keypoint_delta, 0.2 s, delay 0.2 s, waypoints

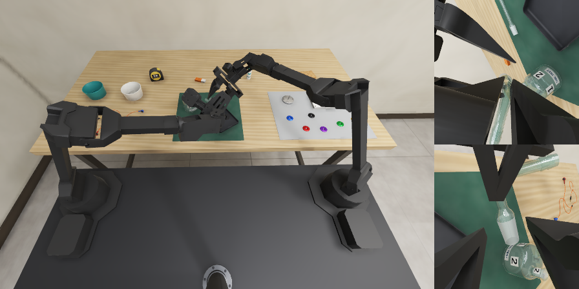R -18 491 540, -71 64 -29, -68 -73 4, 37. L -18 480 499, -4 47 88, -63 67 -38, 7. Camera 1493, 0 84 54, 100 0 0

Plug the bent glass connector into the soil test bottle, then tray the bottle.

R512487508504514527493496507 L496494503502507496495513494
